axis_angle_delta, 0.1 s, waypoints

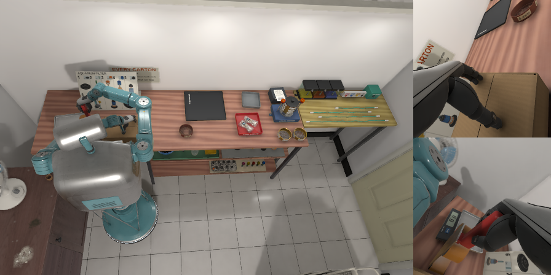R 465 112 286, -8 12 -99, 21 97 10, 17, tips 15 30 124, 21 61 125, 4 63 124. L 425 -133 117, 8 6 -99, -69 73 -1, 91, tips 14 7 124, 21 -100 125, 4 -99 125. Base. Camera -605 -333 1734, 46 -17 -87, -19 -98 10

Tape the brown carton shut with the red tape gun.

right position: 0.1 -0.6 -0.1; rotation: -0.90 0.11 0.41 14.9; gripper: 0.2; thumb: 0.2 2.4 -0.9; index: -0.1 -1.3 -0.5; middle: 0.1 -1.0 -0.5
left position: 0.0 0.2 -0.7; rotation: 0.83 0.34 -0.44 0.8; gripper: 8.9; thumb: 0.2 -0.2 0.1; index: 0.0 0.2 0.1; middle: 0.0 0.1 0.1
base: 0.0 0.0 0.0
